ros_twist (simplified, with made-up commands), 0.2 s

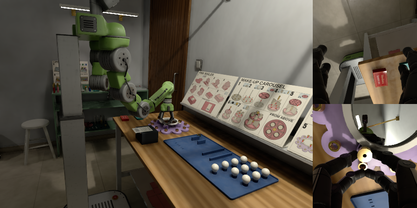R 494 31 64, 0 -1 -100, 97 -25 0, 19, tips 18 -17 146, 18 18 146, -18 6 142, -18 -6 142. L 270 564 151, 0 0 -100, 95 -31 0, 126, tips 18 74 147, 18 -74 147, -18 -74 147, -18 74 147. Base. Camera -130 -1120 539, 41 88 -25, 91 -42 4

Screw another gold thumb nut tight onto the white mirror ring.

right_twist: {linear: {x: 0.000, y: 0.001, z: 0.005}, angular: {x: 0.00, y: 0.00, z: 0.00}}
right_gripper: {position: 0.004}
right_thumb: {thumb_x: -0.001, thumb_y: 0.005, thumb_z: 0.000}
right_index: {index_x: 0.000, index_y: -0.005, index_z: 0.000}
right_middle: {middle_x: 0.000, middle_y: 0.000, middle_z: 0.000}
right_ring: {ring_x: 0.000, ring_y: 0.000, ring_z: 0.000}
left_twist: {linear: {x: 0.000, y: 0.000, z: 0.000}, angular: {x: 0.00, y: 0.00, z: 0.00}}
left_gripper: {position: 0.126}
left_thumb: {thumb_x: 0.000, thumb_y: 0.000, thumb_z: 0.000}
left_index: {index_x: 0.000, index_y: 0.000, index_z: 0.000}
left_middle: {middle_x: 0.000, middle_y: 0.000, middle_z: 0.000}
left_ring: {ring_x: 0.000, ring_y: 0.000, ring_z: 0.000}
cmd_vel: {linear: {x: 0.000, y: 0.000}, angular: {z: 0.00}}
